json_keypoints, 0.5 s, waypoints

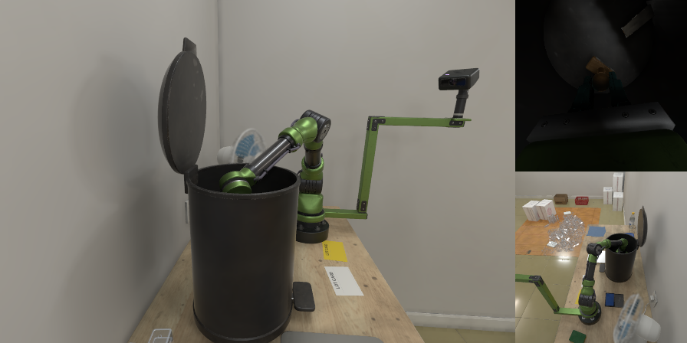R 427 -226 107, 0 0 -100, 47 88 0, 30. Camera 945 -150 503, -96 -5 -26, -6 100 2
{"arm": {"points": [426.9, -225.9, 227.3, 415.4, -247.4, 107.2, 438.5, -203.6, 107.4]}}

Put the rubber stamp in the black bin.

{"arm": {"points": [427.2, -225.5, 218.3, 410.7, -256.7, 98.2, 444.1, -193.5, 98.4]}}
